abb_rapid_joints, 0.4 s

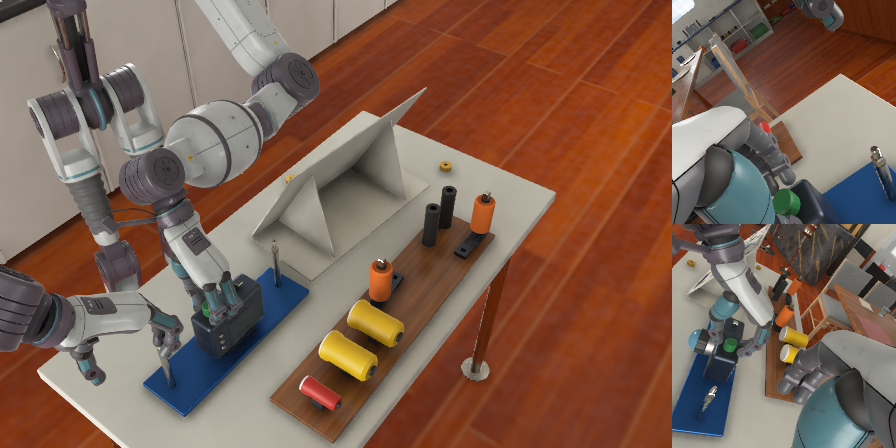R joints 68 42 -49 70 95 -83 -66, 764 -288 262, 0 0 -100, 10 99 0, 77, tips 22 9 153, 34 107 155, 9 106 155. L joints 55 13 -66 97 11 -95 74, 662 -110 148, 0 0 -100, -98 -19 0, 33, tips 21 -31 153, 33 -85 155, 9 -84 154. Torso joints 557. Base. Camera 1388 -404 1080, -56 45 -70, 63 78 0
T_ROB_R: MoveAbsJ [67.8,41.8,-48.5,70.4,95.3,-83.0,-65.6], vmax, fine, tool0;
T_ROB_R: g_MoveTo 77.0;
T_ROB_R: Set_thumb [21.6,9.2,153.2];
T_ROB_R: Set_index [34.0,106.8,154.8];
T_ROB_R: Set_middle [9.1,106.4,154.6];
T_ROB_L: MoveAbsJ [55.3,12.7,-65.6,96.6,10.8,-95.0,74.2], vmax, fine, tool0;
T_ROB_L: g_MoveTo 32.7;
T_ROB_L: Set_thumb [21.2,-31.3,153.5];
T_ROB_L: Set_index [33.3,-84.6,154.6];
T_ROB_L: Set_middle [8.6,-84.2,154.2];
Set_torso [557.4];
Set_base [0.0,0.0,0.0];

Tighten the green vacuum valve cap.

T_ROB_R: g_MoveTo 77.2;
T_ROB_R: Set_thumb [21.7,9.3,153.2];
T_ROB_R: Set_index [34.0,107.1,154.8];
T_ROB_R: Set_middle [9.1,107.0,154.3];
T_ROB_L: MoveAbsJ [55.3,13.1,-65.8,96.8,11.3,-93.8,72.9], vmax, fine, tool0;
T_ROB_L: g_MoveTo 19.9;
T_ROB_L: Set_thumb [21.2,-37.2,153.5];
T_ROB_L: Set_index [33.3,-77.2,154.7];
T_ROB_L: Set_middle [8.6,-78.1,154.2];
Set_base [-0.1,-0.1,0.0];
